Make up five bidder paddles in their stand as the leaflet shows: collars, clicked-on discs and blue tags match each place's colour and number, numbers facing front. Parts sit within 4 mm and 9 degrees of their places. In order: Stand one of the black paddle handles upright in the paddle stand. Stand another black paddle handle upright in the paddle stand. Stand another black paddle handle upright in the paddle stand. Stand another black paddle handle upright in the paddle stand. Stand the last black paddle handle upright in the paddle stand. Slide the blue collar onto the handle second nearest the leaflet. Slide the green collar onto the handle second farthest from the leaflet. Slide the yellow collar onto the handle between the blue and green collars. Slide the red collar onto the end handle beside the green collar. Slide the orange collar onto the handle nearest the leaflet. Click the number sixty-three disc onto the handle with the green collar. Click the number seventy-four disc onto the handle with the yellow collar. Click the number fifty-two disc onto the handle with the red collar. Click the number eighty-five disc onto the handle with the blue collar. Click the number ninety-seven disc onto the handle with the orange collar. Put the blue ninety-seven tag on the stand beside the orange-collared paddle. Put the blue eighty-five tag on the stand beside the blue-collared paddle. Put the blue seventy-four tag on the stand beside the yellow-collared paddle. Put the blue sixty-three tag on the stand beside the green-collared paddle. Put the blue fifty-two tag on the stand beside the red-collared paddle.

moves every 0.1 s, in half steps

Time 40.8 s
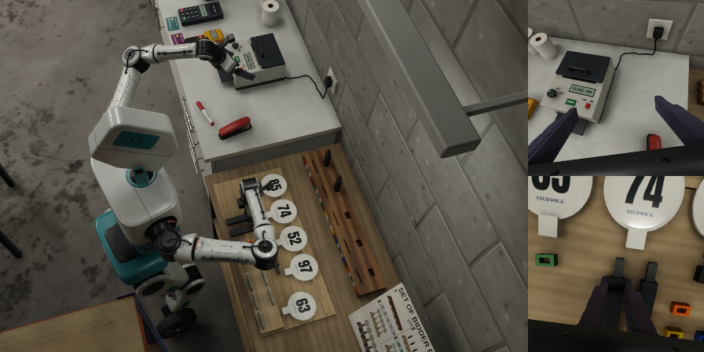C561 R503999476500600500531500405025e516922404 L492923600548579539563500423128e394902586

R504476501502500498500
R513456501504500491500
R538440498508500472500
R571434495514500454500
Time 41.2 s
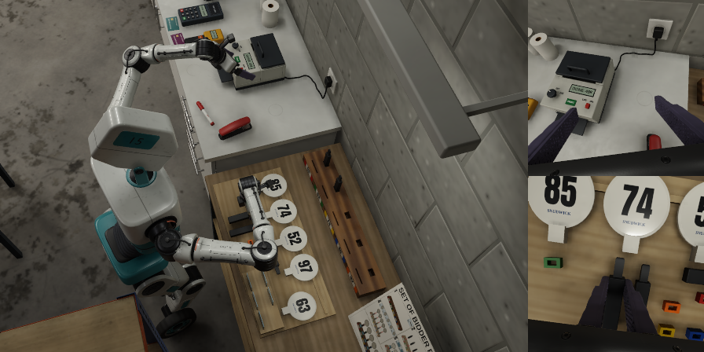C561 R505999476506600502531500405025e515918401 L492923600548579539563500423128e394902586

R595438495519500445500e489464461
R613444493520500440500
R623450491519500438500
R628456488519502436500
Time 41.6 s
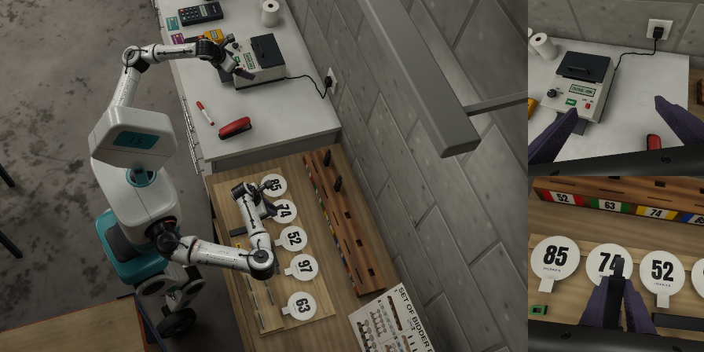C561 R530987474551584517531500405025e513913391 L492923600548579539563500423128e393902586

R631460490521502436500
R631464490521500436500
R626468487519500436500
R618470486519500438500
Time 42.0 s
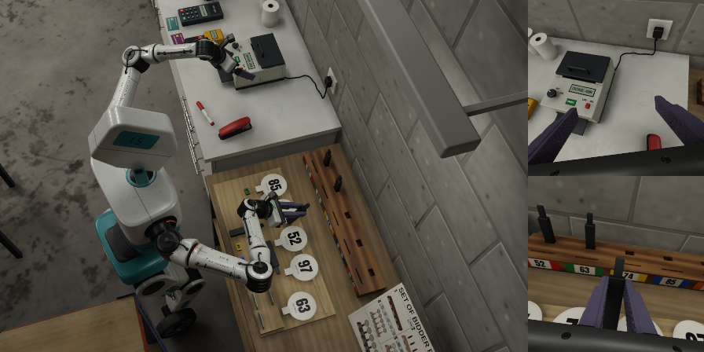C561 R555980472580554526530500405025e511920384 L492923600548579539563500423128e393902586

R602472488519500438500e500542500 Le498500500
R584474490518500443500e505540513 Le500498500
R556480494514500454500
R534486495510500469500
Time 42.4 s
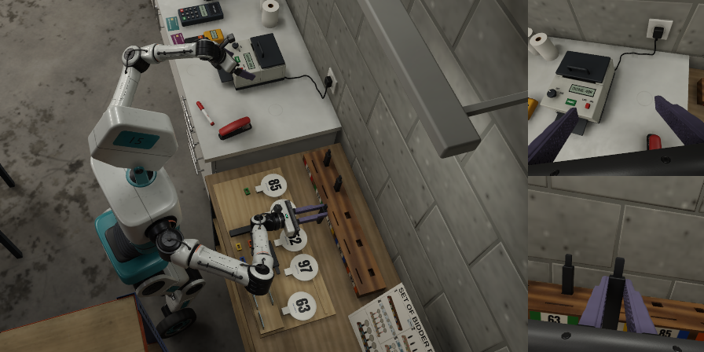C561 R577973469595507530530500405025e512929385 L492923600548579539563500423128e393902586

R516494499505500485500
hold
hold
R500500500500500500500
